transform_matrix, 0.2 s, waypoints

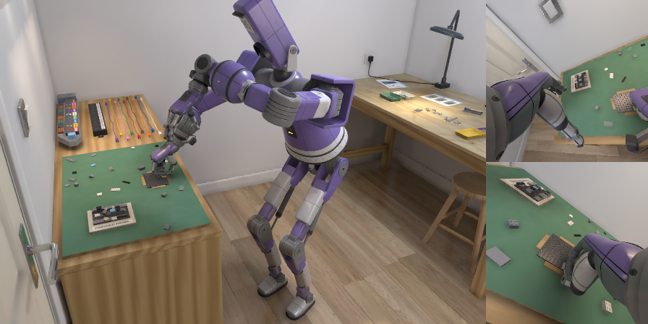R 522 -205 11, 4 1 -100, 93 -37 3, 0, tips 18 40 104, 20 51 105, 6 44 66, -10 41 59. L 530 -38 251, 0 0 -100, -100 0 0, 96, tips 15 12 123, 21 -106 124, 4 -106 125, -13 -107 122. Base. Camera 1205 1005 766, -60 -66 -46, -74 67 0
right matrix: 0.370 0.928 0.039 0.522 0.929 -0.371 0.008 -0.205 0.022 0.033 -0.999 0.011; gripper: 0.000; thumb: 0.018 0.040 0.104; index: 0.020 0.051 0.105; middle: 0.006 0.044 0.066; ring: -0.010 0.041 0.059
left matrix: 0.000 -1.000 0.002 0.530 -1.000 0.000 -0.001 -0.038 0.001 -0.002 -1.000 0.251; gripper: 0.096; thumb: 0.015 0.012 0.123; index: 0.021 -0.106 0.124; middle: 0.004 -0.106 0.125; ring: -0.013 -0.107 0.122
base: 0.000 0.000 0.000

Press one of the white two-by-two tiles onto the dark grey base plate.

right matrix: 0.367 0.930 0.006 0.518 0.930 -0.367 0.000 -0.204 0.002 0.005 -1.000 0.004; thumb: 0.019 0.050 0.100; index: 0.021 0.043 0.102; middle: 0.006 0.044 0.067; ring: -0.010 0.040 0.060
left matrix: 0.000 -1.000 0.000 0.532 -1.000 0.000 -0.001 -0.039 0.001 0.000 -1.000 0.250
